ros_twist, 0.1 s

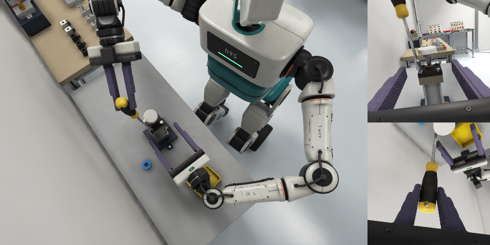R 507 -101 346, 52 55 -65, -63 76 14, 33. L 475 -17 171, -20 -98 0, -98 20 1, 90. Base. Camera 592 265 961, -23 -31 -92, -66 75 -9

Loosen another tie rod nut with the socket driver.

right_twist: {linear: {x: -0.011, y: 0.018, z: -0.004}, angular: {x: 0.00, y: 0.00, z: 0.00}}
right_gripper: {position: 0.000}
left_twist: {linear: {x: 0.000, y: 0.000, z: 0.000}, angular: {x: 0.00, y: 0.00, z: 0.00}}
left_gripper: {position: 0.090}
cmd_vel: {linear: {x: 0.000, y: 0.000}, angular: {z: 0.00}}
